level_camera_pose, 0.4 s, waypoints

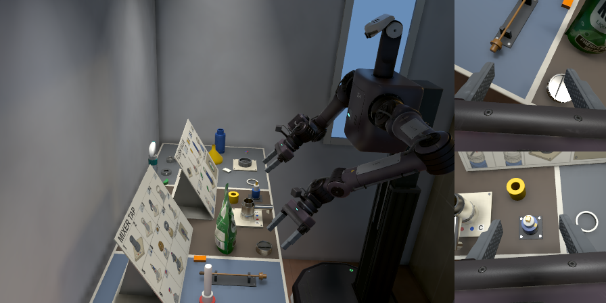R 197 700 1432, -68 74 -2, -2 0 100, 73. L 198 751 1015, -66 70 -25, -36 0 93, 90. Base. Camera 860, 2 41 91, 100 -4 0
R549675608432574498498500600073 L549688504434570475464500593090 B500500500

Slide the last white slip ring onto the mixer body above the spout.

R546694643433574488482500598073
